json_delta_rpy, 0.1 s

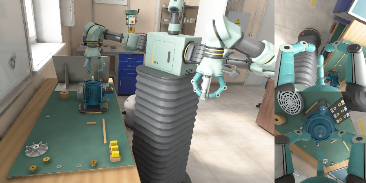R 386 -292 249, 0 0 -100, 13 99 0, 53, tips 0 -34 135, 30 17 136, -30 18 136. L 334 411 317, 0 0 -100, 94 33 0, 27, tips 0 22 133, 19 -11 133, -19 -11 133. Base. Camera 966 714 576, -64 -67 -36, -74 67 6

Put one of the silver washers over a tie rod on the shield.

{"right": {"grip": 0.38}, "base": {"forward": 0.0, "left": 0.9, "turn_left": -0.4}}
